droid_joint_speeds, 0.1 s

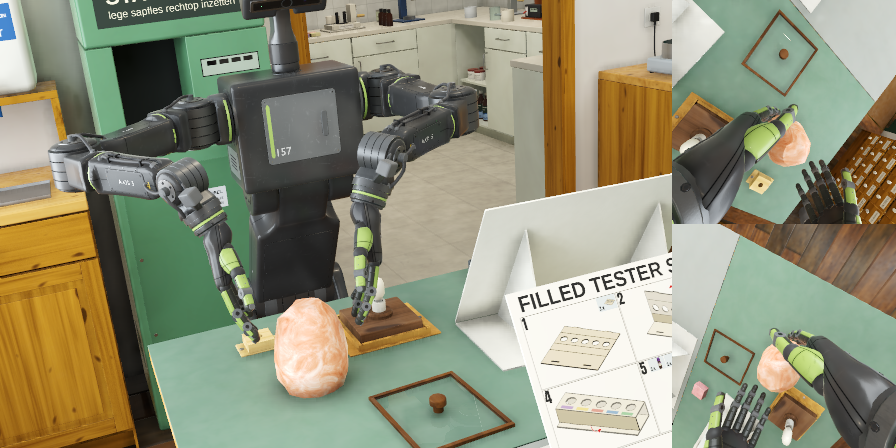R joints 90 54 -90 90 97 -60 129, 586 -204 179, 29 85 -45, 19 -51 -84, 31, tips 69 88 86, 32 130 110, 6 139 116, -20 130 110, -46 110 96. L joints 91 6 -92 60 98 -59 128, 600 -127 180, 0 -89 -45, -35 -42 84, 31, tips 68 -88 86, 32 -129 110, 5 -138 116, -21 -129 113, -46 -110 96. Torso joints 455. Base. Camera 1752 -447 676, -91 27 -32, 32 94 -10

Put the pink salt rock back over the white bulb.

[-0.33, -0.09, -0.06, -0.07, -0.18, 0.33, -0.01, 0.68, 0.000, 0.000, 0.000, 0.000, 0.000, 0.000, 0.000, 0.000, 0.000, 0.000, 0.000, 0.000, 0.000, 0.000, 0.000, -0.29, -0.08, -0.07, -0.09, -0.18, 0.23, -0.03, 0.68, 0.000, 0.000, 0.000, 0.000, 0.000, 0.000, 0.000, 0.000, 0.000, 0.000, 0.000, 0.000, 0.000, 0.000, 0.000, 0.001, 0.000, 0.000, 0.00]
